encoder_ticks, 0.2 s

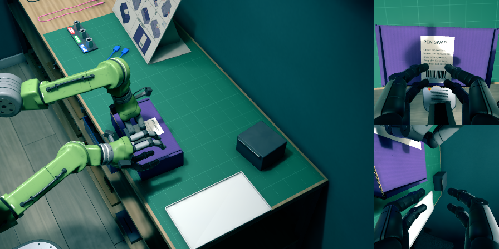R joints -18 -68 95 66 130 39 -145, 561 -133 948, 92 -7 -38, 38 -3 93, 43, tips 18 -30 147, 18 30 147, -18 30 147, -18 -30 147. L joints -21 -2 84 22 36 -116 146, 565 20 899, 18 -2 -98, -7 -100 1, 30, tips 18 23 147, 18 -23 146, -18 -23 147, -18 23 147. Torso joints 675. Base. Camera 183 -953 2033, 35 58 -73, 86 -51 0
1839,1277,3128,2797,3523,2489,393,43,18,-30,147,18,30,147,-18,30,147,-18,-30,147,1804,2026,3004,2303,2458,727,3705,30,18,23,147,18,-23,146,-18,-23,147,-18,23,147,675,0,0,2048

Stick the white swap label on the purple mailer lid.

1838,1278,3127,2797,3522,2489,394,44,18,-30,147,18,30,147,-18,30,147,-18,-30,147,1836,2027,3040,2295,2498,693,3696,30,18,23,147,18,-23,146,-18,-23,146,-18,23,147,675,0,0,2048
